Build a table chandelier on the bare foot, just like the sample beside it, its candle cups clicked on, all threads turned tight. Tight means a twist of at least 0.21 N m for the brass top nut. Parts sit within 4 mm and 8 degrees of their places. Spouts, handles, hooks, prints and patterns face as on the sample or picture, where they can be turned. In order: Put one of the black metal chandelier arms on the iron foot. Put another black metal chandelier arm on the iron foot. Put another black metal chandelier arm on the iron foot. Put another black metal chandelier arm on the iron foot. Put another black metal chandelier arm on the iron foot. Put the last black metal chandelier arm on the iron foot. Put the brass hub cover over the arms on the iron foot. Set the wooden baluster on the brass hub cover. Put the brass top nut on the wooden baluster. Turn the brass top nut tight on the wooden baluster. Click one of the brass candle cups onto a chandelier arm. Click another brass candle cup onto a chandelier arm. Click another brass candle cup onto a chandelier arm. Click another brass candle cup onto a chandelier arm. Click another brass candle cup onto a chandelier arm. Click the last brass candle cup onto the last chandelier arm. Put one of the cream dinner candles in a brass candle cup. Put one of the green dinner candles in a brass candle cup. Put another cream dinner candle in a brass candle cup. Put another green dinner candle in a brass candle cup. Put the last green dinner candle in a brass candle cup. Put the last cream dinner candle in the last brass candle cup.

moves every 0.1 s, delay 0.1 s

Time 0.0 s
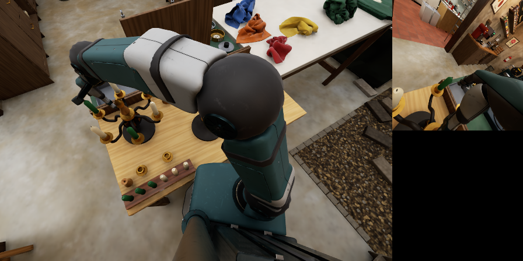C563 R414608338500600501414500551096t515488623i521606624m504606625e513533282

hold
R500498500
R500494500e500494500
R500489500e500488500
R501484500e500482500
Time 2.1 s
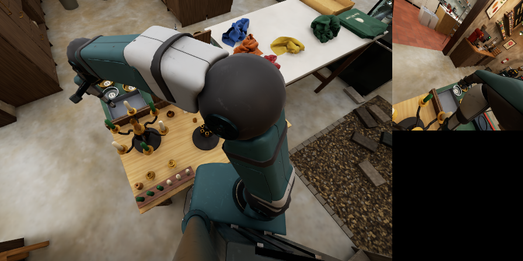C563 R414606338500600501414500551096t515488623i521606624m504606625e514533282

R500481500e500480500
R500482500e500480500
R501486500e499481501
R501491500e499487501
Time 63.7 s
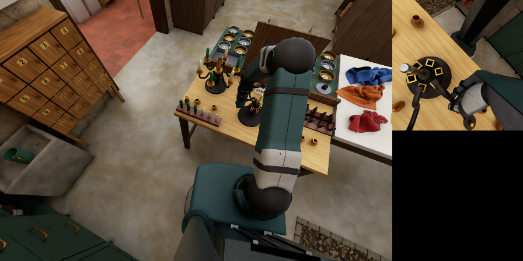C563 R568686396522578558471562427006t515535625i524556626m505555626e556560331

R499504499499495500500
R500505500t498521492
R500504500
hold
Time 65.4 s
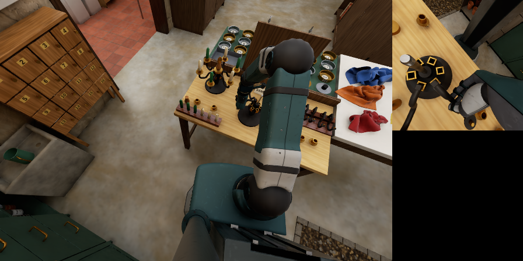C563 R568689395518579558476561425006t514534625i524555625m507555626e556561332

R501500501
R501500502
hold
hold
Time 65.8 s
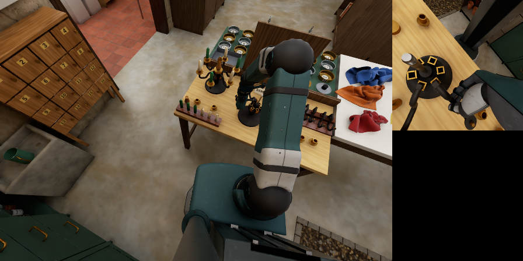C563 R568689395518579558476561424006t514534625i524555625m507555626e556561332

hold
Rt500521492i499493497m498488493
hold
hold
R500499499
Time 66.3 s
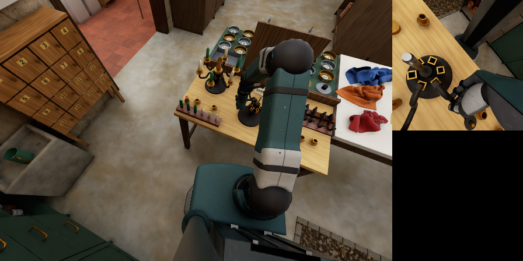C563 R568689395518579558476561424005t514534625i524555625m505555625e556561332

R501499498
R500500498
R499500498
R499500500
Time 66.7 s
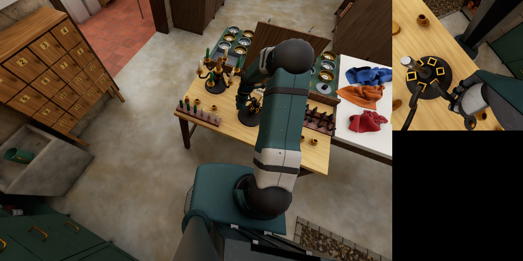C563 R568689394518579558476561424005t514534625i524555625m505555625e556561332

R500500502
R501500503
R501499503
R501499501500501500500
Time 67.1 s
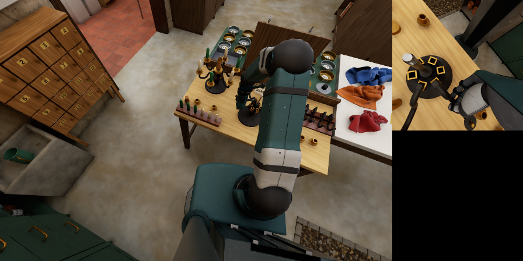C563 R568688396518579558476561424005t514534624i524555625m505555625e556561332

R501500500
R500500499
R499500498
hold
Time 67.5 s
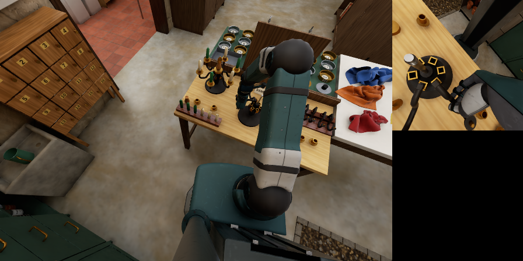C563 R568689395519579558475561425005t514534624i524555625m505555625e556561332

hold
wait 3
R500497500
R500494500
R500493500
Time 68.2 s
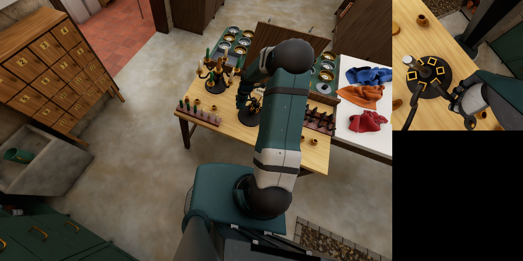C563 R568688395519579558475561425005t514534624i524555625m505555625e556561332

R500494500
R500496500
hold
hold
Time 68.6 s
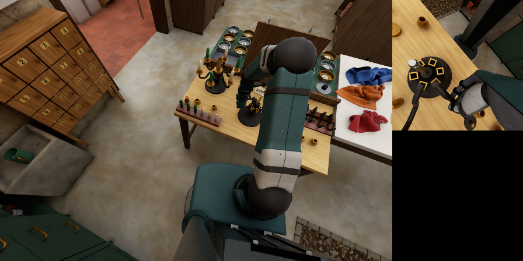C563 R568686395519579558475561425005t514534624i524555625m505555625e556559331

Rt501521493i497492497m500487493
hold
hold
hold
R500502500501500500500
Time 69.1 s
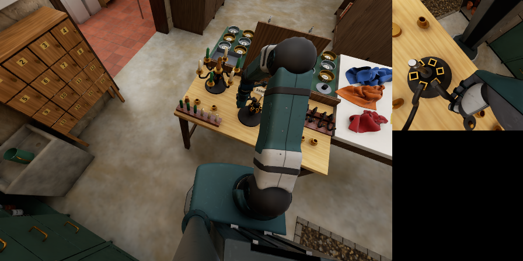C563 R568686395519579558475561425006t515534625i523555625m506554625e556559331

R500504500502500500500
R500506500502500500500
R500507500502501500500
R500507500
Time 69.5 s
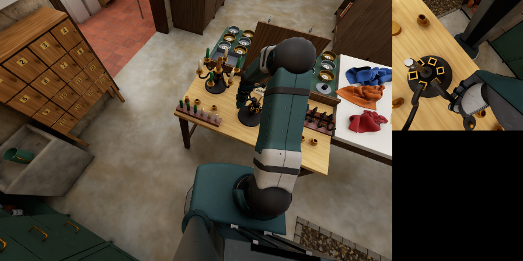C563 R568688395519578560475563426006t515534625i523555625m506554625e556560331

R500505499
hold
hold
R500500500
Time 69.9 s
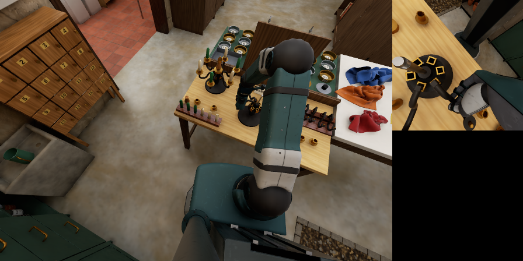C563 R568689395520577560475563427006t515534625i523555625m506554625e556561332

hold
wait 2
R500504500
R500508500
R500509500
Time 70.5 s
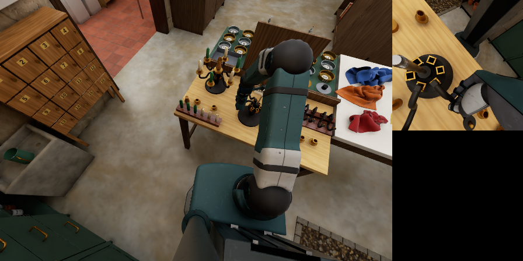C563 R568691395520577560475563427006t515534625i523555625m506554625e556562333

R500508500
R500505500
hold
hold
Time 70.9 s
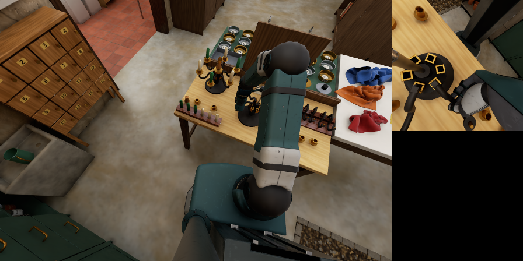C563 R568694395520577560475563427006t515534625i523555625m506555625e556564334

hold
R500501500t500511497i500496499m500494497
Rt499500500i500499500m500499500
R500500500t500498500i500502500m500502500
R500498500t500496500i500504500m500504500
R500493500t500492499i500511499m500511499
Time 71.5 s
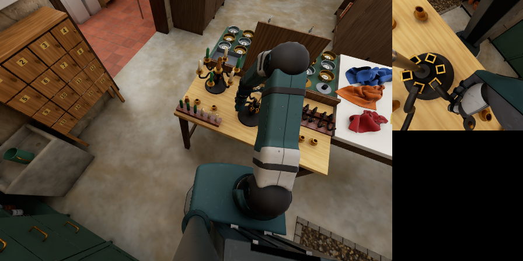C563 R568694395520577560475563427009t515532625i523556626m506556626e556564334

R500486500t500494499m500511499
R501475499t500497499i500506500m500507500
R502464499m500502501
R504454500t500501500
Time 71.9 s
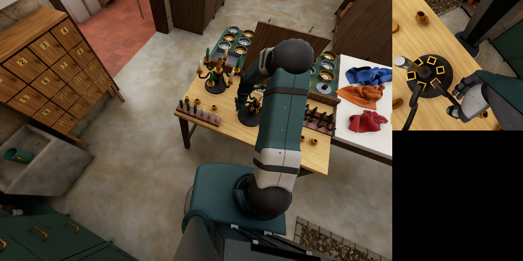C564 R569685395520577560475564427026t515526624i523567625m506567625e556557329

R507449499500501500500
R512448498500503500500
R517450498500505500500
R521456498500508500500
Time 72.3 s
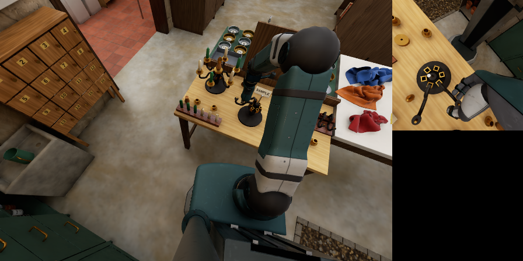C563 R573663395521577560473564428025t515527624i523567625m506567626e557545318

R524463497501512500500
R522472497503518500500
R519481497505524501500
R518486498506527501500
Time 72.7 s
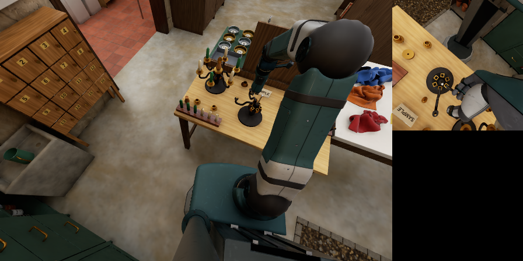C563 R582648393534575556457566438025t515527624i523567625m506567626e559540311

R519489498506528501500
R520490498507527502500
R521492498507527502500
R522493498506527503500
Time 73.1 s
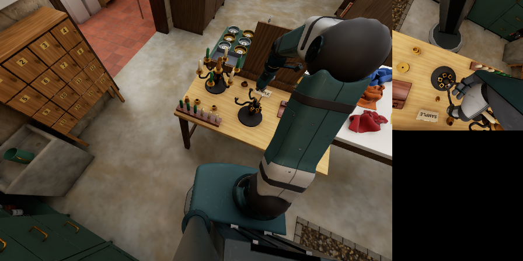C563 R592643392554571545435569468025t515527624i523567625m506567626e562538308

R522494498506527503500
R522496498507527503500
R522497498507526503500
R523498498507526504500
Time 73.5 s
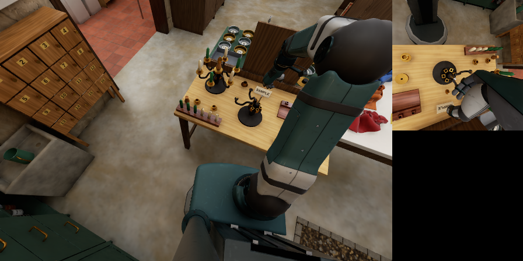C563 R602641391566571526426567504025t515527624i523567625m506567626e565538307

R523500499507526504500
R524500499508526504500
R524501498508526504500
R524502497508526505500
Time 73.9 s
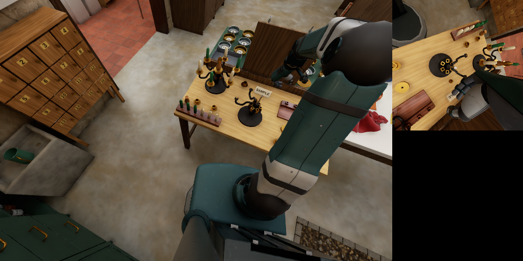C563 R612641389568573507431560540025t515527624i523567625m506567626e569539307

R524502497508526505500
R524502498509526505500
R524503498509526505500
R524504497509525505500
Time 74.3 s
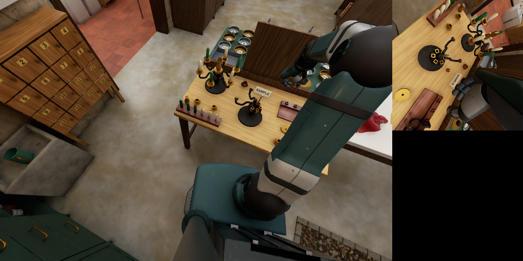C563 R622642388561579491449548572025t515527624i523567625m506567626e573540307

R524505497510525506500
R524504497510525506500
R523504497510523505500
R514503498506514503500
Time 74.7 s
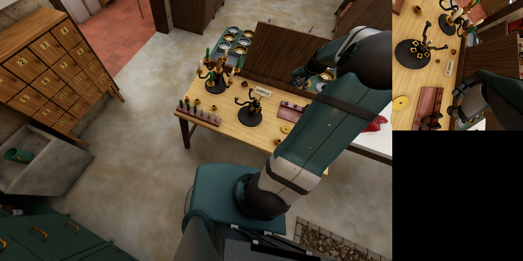C563 R632644387548586481478532592025t515527624i523567625m506567626e578542307

hold
hold
R500500500500500500500
hold
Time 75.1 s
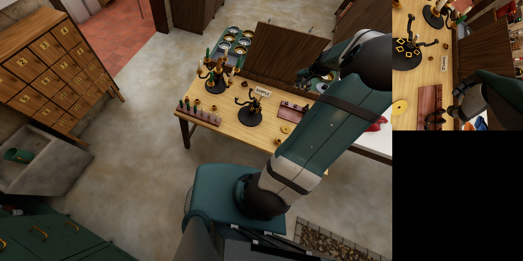C563 R634645386545587480485529595025t515527624i523567625m506567626e579542307

R502500499501502500500
R510502498505510502500
R519504497509520505500
R524506496511524507500
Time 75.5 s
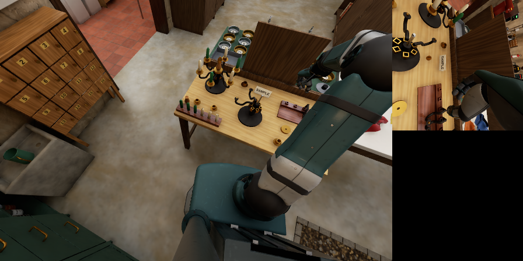C563 R637646386540590480495524597025t515527624i523567625m506567626e581543307

R525507496512524507500
R525507495512524507500
R524506495513524507500
R525507494513523507500
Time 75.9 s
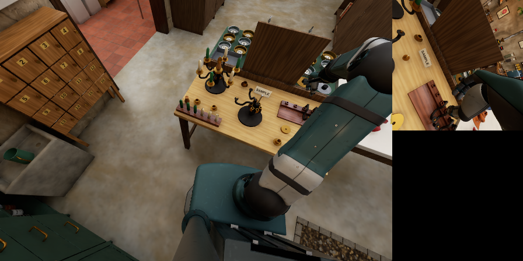C563 R647649384523596485530508595025t515527624i523567625m506567626e586545306

R525507494513523507500
R525507494514523506500
R524507494515522506500
R524507494515522507500
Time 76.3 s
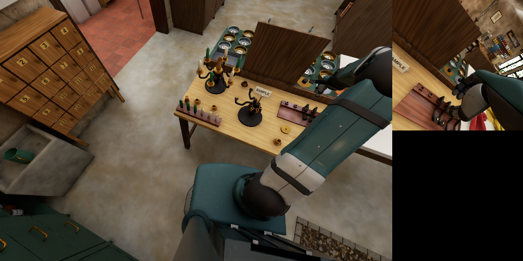C563 R658652383509600500561494579025t515527624i523567625m506567626e591548306

R525508493515522507500
R525509493516522507500
R524508493517521507500
R524509493517521507500
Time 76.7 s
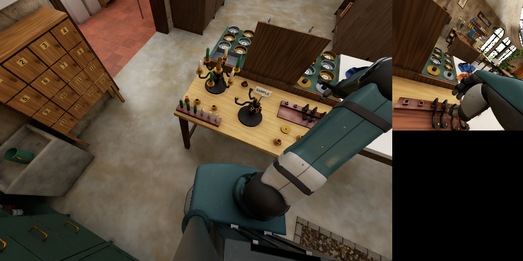C563 R668656381501598522585487552025t515527624i523567625m506567626e596552305

R524510492517520507500
R524511492518520507500
R524511493519520507500
R523511493519519507500
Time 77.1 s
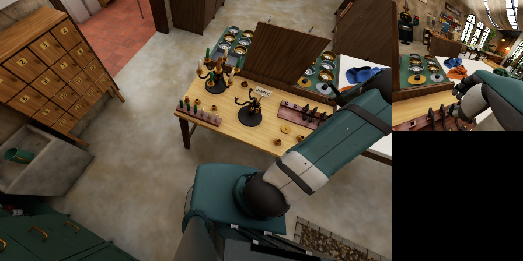C563 R678660380501588547597489520025t515527624i523567625m506567626e602558305

R524513493519518507500
R526515493517517507500
R530518492514514506500
R535524492508510503500
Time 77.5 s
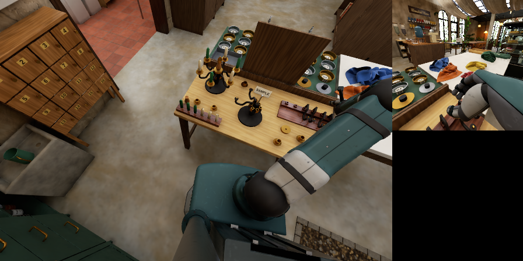C563 R689665378507573568600499492025t515527624i523567625m506567626e609567306

R540531492503506500500
R539537493501504499500
R534540493500503499500
R525540494500502500500
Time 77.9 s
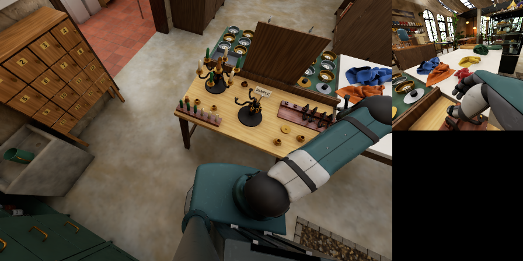C563 R706679376512570571598501482025t515527624i523567625m506567626e618587306

R516537495500502500500
R508528496
R503518498
R501508499
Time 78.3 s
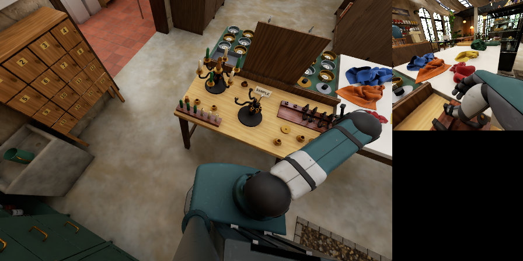C563 R712693374514570570598501480025t515527624i523567625m506567626e621600306

hold
hold
hold
hold
R500503500
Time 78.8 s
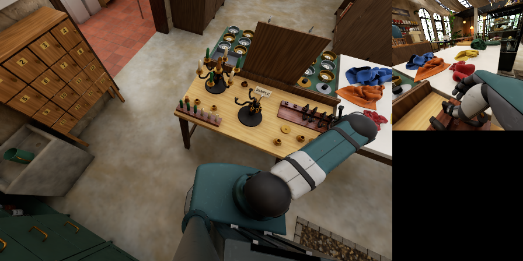C563 R712695374514570570598501480025t515527624i523567625m506567626e621601306

R500507500
R500512501
R500515501
R500513500
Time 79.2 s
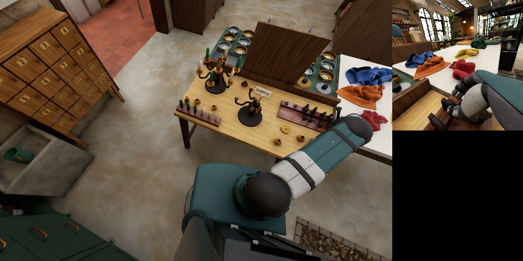C563 R712699375514570570598501480025t515527624i523567625m506567626e621606306

R500509500
R500504500
R500502500
hold
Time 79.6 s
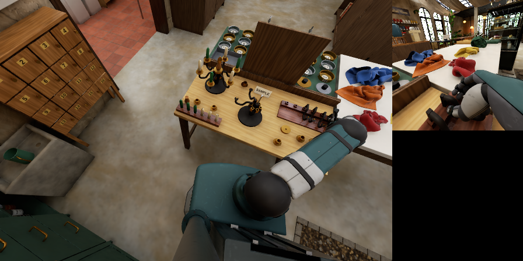C563 R712702375514570570598501480025t515527624i523567625m506567626e621608306

hold
Rt500505500i500495500m500494500
hold
Ri500495500m500494500
Rt500504500i500495500m500494499
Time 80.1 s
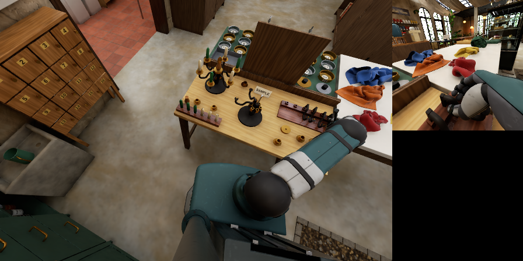C563 R712702375514570570598501480018t515530624i523563625m506562626e621608306

Rt500504500i500495500m500494500
Rt500504500i500494500m500495500
Rt500499500i500494500m500500499
Rt501504499i500498499m500497498
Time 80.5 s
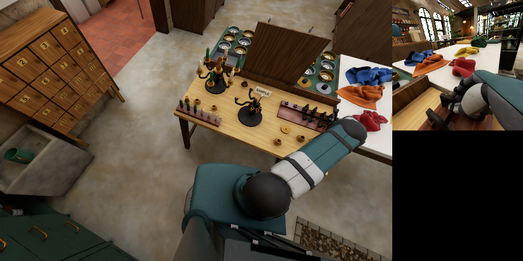C563 R712702375514570570598501480009t515533625i524557626m506557626e621608306

Rt501513496i499496498m500494497
Rt502520493i498494497m499491497
Rt502521493i498492497m499491496
Ri498491496m499490495
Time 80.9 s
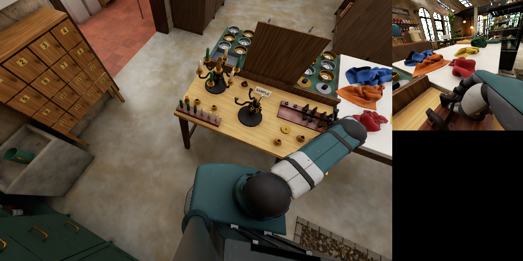C563 R712702375514570570598501480007t515534624i523556626m506556625e621608306

hold
hold
R500494500
R500488500
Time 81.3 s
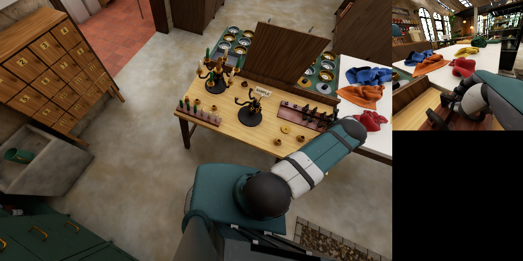C563 R712702375514570570598501480006t515535624i523557625m506556625e621608306

R500480500
R499473499
R497463498
R495455497
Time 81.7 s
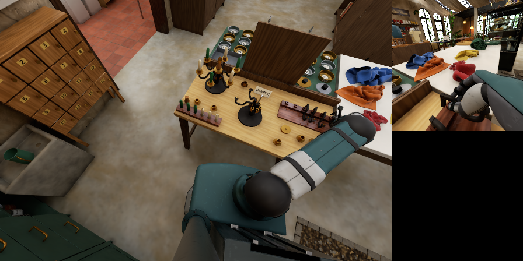C563 R712692374514570570598501480006t515535624i523557625m506556625e620596306

R491451495
R487451492
R483452490
R480454488
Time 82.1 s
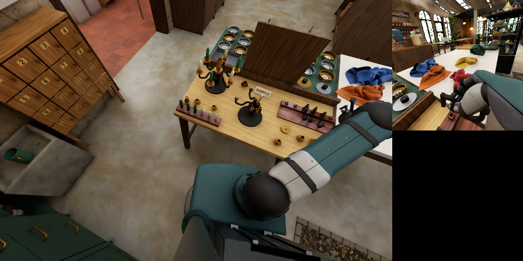C563 R707671371514569571598500480006t515535624i523557625m506556625e615574302

R476457485
R473458483t501519493i499491497
R471461482
R469464480
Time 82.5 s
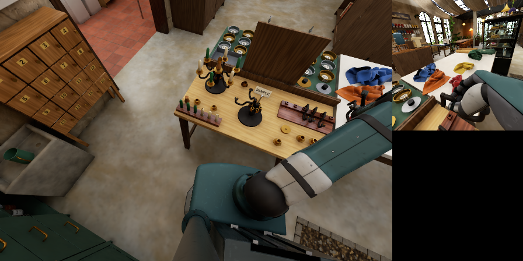C563 R697652364515569570598500479006t515535624i523557625m506556625e605554296

R467466479499500500500
R466468479
R468474480
R472479483
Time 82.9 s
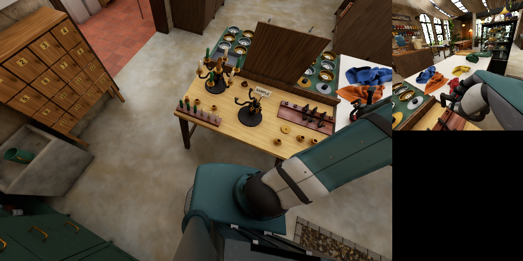C563 R683637354515570570598500479006t515535624i524557625m506556625e592539287

R480486488500500501500
R488492493
R495497497
hold
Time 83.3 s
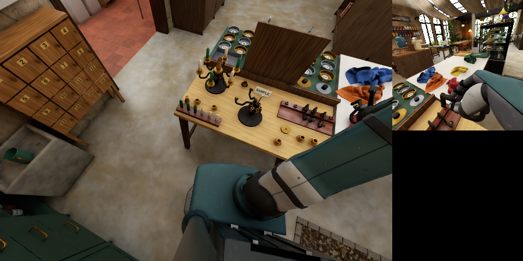C563 R675632349515570570598500479006t515535624i524557625m506556625e587534284

hold
B500500501
B496500507
B490500520
